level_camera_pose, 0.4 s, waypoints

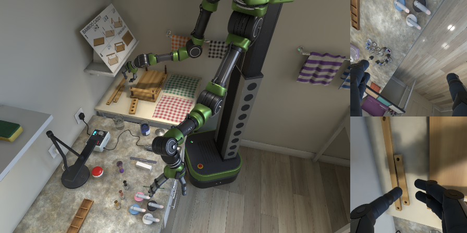R -347 1085 1406, -35 93 9, 90 36 -23, 21, tips 0 -19 145, 12 18 147, -12 18 147. L -27 940 441, -25 88 -41, 93 33 15, 126, tips 0 75 145, 12 -74 147, -12 -74 147. Base. Camera 1219, 0 73 68, 100 0 0
R413771602465593509590536477021t500500500i500500500m500500500 L493735360475588459593533515126t500500500i500500500m500500500 B500500500

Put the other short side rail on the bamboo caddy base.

R410792603464593509591537482021 L493755360
